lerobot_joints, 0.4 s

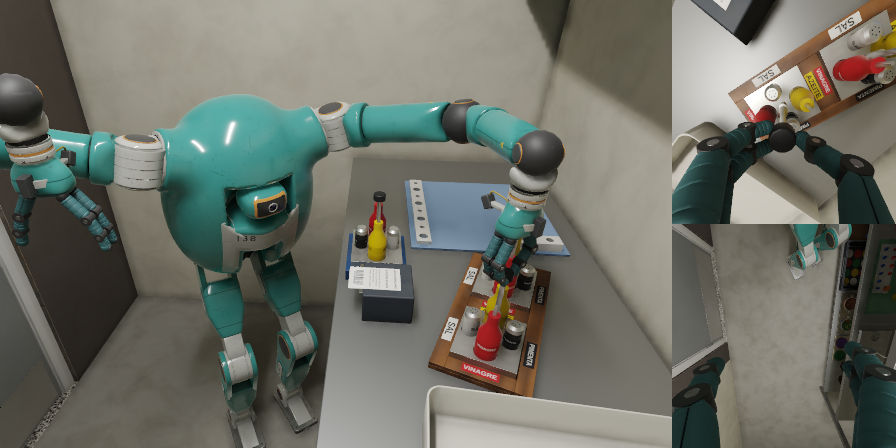R joints 116 126 -59 130 126 -107 -22, 271 -387 286, 0 0 -100, 50 87 0, 126, tips 0 -75 146, 12 74 147, -12 74 147. L joints 114 64 -75 65 -81 99 118, 616 302 197, -1 0 -100, -2 100 0, 20, tips 0 19 145, 12 -19 146, -12 -18 146. Torso joints 410. Base. Camera 1045 -288 707, -75 41 -53, 48 88 0
{"right_j1.pos": 116.0, "right_j2.pos": 125.7, "right_j3.pos": -59.1, "right_j4.pos": 129.7, "right_j5.pos": 126.4, "right_j6.pos": -107.2, "right_j7.pos": -21.8, "right_grip.pos": 100, "right_thumb_x.pos": 0.0, "right_thumb_y.pos": -74.9, "right_thumb_z.pos": 145.6, "right_index_x.pos": 11.5, "right_index_y.pos": 73.6, "right_index_z.pos": 146.7, "right_middle_x.pos": -11.5, "right_middle_y.pos": 73.6, "right_middle_z.pos": 146.7, "left_j1.pos": 114.0, "left_j2.pos": 64.1, "left_j3.pos": -74.8, "left_j4.pos": 64.7, "left_j5.pos": -81.1, "left_j6.pos": 98.8, "left_j7.pos": 118.3, "left_grip.pos": 16, "left_thumb_x.pos": 0.0, "left_thumb_y.pos": 19.2, "left_thumb_z.pos": 145.2, "left_index_x.pos": 11.5, "left_index_y.pos": -18.9, "left_index_z.pos": 146.4, "left_middle_x.pos": -11.5, "left_middle_y.pos": -17.8, "left_middle_z.pos": 146.4, "t1.pos": 409.9, "forward.pos": 0.0, "left.pos": 0.0, "turn_left.pos": 0.0}

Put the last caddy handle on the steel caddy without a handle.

{"right_j1.pos": 116.0, "right_j2.pos": 125.7, "right_j3.pos": -59.1, "right_j4.pos": 129.7, "right_j5.pos": 126.4, "right_j6.pos": -107.2, "right_j7.pos": -21.8, "right_grip.pos": 100, "right_thumb_x.pos": 0.0, "right_thumb_y.pos": -74.9, "right_thumb_z.pos": 145.6, "right_index_x.pos": 11.5, "right_index_y.pos": 73.6, "right_index_z.pos": 146.8, "right_middle_x.pos": -11.5, "right_middle_y.pos": 73.6, "right_middle_z.pos": 146.8, "left_j1.pos": 113.4, "left_j2.pos": 64.1, "left_j3.pos": -74.8, "left_j4.pos": 65.1, "left_j5.pos": -81.3, "left_j6.pos": 98.2, "left_j7.pos": 118.5, "left_grip.pos": 4, "left_thumb_x.pos": 0.0, "left_thumb_y.pos": 4.4, "left_thumb_z.pos": 139.3, "left_index_x.pos": 11.5, "left_index_y.pos": -7.7, "left_index_z.pos": 142.9, "left_middle_x.pos": -11.5, "left_middle_y.pos": -6.9, "left_middle_z.pos": 142.3, "t1.pos": 409.9, "forward.pos": 0.0, "left.pos": 0.0, "turn_left.pos": 0.0}
